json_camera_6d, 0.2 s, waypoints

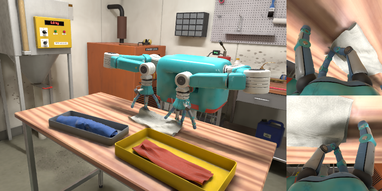R 14 62 1182, -4 96 28, -10 -28 95, 0, tips 0 -2 123, 75 0 122, 0 5 127, -76 0 122. L 180 131 1017, -4 96 28, -62 20 -76, 0, tips 0 7 122, 76 0 122, 0 -6 123, -83 0 119. Base. Camera 450, 4 -96 -28
{"right": {"position": [0.014, 0.062, 1.182], "rotation": [-0.994, -0.009, -0.111, -0.104, -0.281, 0.954], "gripper": 0.000, "thumb": [0.000, -0.002, 0.123], "index": [0.075, 0.000, 0.122], "middle": [0.000, 0.005, 0.127], "ring": [-0.076, 0.000, 0.122]}, "left": {"position": [0.180, 0.131, 1.017], "rotation": [0.784, 0.206, -0.586, -0.620, 0.201, -0.759], "gripper": 0.000, "thumb": [0.000, 0.007, 0.122], "index": [0.076, 0.000, 0.122], "middle": [0.000, -0.006, 0.123], "ring": [-0.083, 0.000, 0.119]}, "base": [0.000, 0.000, 0.000]}

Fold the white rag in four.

{"right": {"position": [-0.004, 0.044, 1.154], "rotation": [-0.994, -0.009, -0.111, -0.104, -0.281, 0.954], "gripper": 0.000, "thumb": [0.000, 0.023, 0.104], "index": [0.076, 0.000, 0.122], "middle": [0.000, -0.038, 0.092], "ring": [-0.076, 0.000, 0.122]}, "left": {"position": [0.169, 0.121, 0.999], "rotation": [0.785, 0.206, -0.584, -0.618, 0.202, -0.760], "gripper": 0.000, "thumb": [0.000, -0.014, 0.106], "index": [0.075, 0.000, 0.122], "middle": [0.000, 0.027, 0.095], "ring": [-0.085, 0.000, 0.117]}, "base": [0.000, 0.000, 0.000]}
